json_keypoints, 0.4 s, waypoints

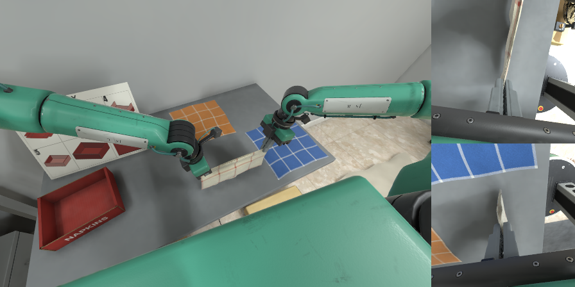R 420 -325 996, -5 26 -97, -99 -10 2, 3. L 399 -86 995, 0 -26 -96, -100 -9 2, 3. Base. Head -19 53. Camera 123 -27 1520, 57 -19 -80, -32 -95 0
{"right": {"points": [425.2, -355.8, 1111.5, 430.9, -323.8, 995.4, 408.3, -326.0, 995.9]}, "left": {"points": [398.9, -53.9, 1111.1, 388.1, -86.7, 995.6, 410.5, -84.6, 995.1]}, "base": [0.0, 0.0, 0.000], "head": [-0.330, 0.918]}

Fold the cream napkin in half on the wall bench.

{"right": {"points": [493.9, -349.1, 1079.8, 477.2, -319.9, 964.1, 454.9, -322.1, 969.0]}, "left": {"points": [467.4, -45.0, 1079.2, 435.2, -79.8, 968.4, 456.9, -77.8, 963.7]}, "base": [-0.1, -0.1, 0.000], "head": [-0.333, 0.919]}
